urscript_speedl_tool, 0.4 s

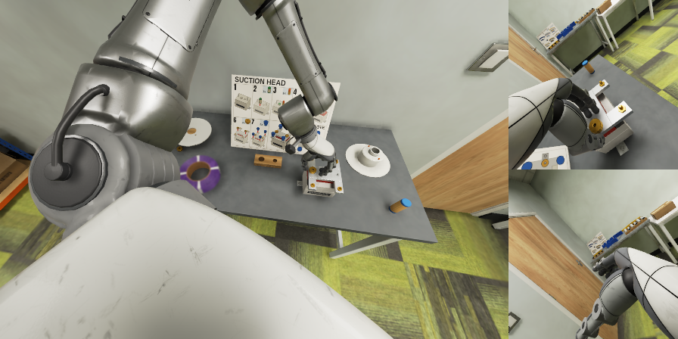R 575 294 -110, 34 17 92, 94 -6 -34, 104, tips 9 -10 133, 25 112 135, 7 113 135, -11 113 131. L 210 504 332, 0 100 -1, -97 1 23, 38, tips 14 -24 133, 26 -78 135, 7 -79 134, -11 -43 67. Base. Head 38 57. Camera 620, 0 83 55, 100 0 0

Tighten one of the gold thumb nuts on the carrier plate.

speedl(in_tool([0.000, 0.000, 0.002, 0.00, 0.00, 0.00]), a=5) # right
rq_move(0) # right
set_thumb([0.000, 0.000, 0.000]) # right
set_index([0.000, 0.000, 0.000]) # right
set_middle([0.000, 0.000, 0.000]) # right
set_ring([0.000, 0.000, 0.000]) # right
speedl(in_tool([-0.003, 0.001, -0.001, 0.00, 0.00, -0.04]), a=5) # left
rq_move(177) # left
set_thumb([-0.001, -0.011, 0.003]) # left
set_index([0.000, 0.004, 0.002]) # left
set_middle([0.000, 0.009, 0.003]) # left
set_ring([0.000, 0.001, 0.011]) # left
set_base([0.000, 0.000, 0.000])
set_head([0.00, 0.00])
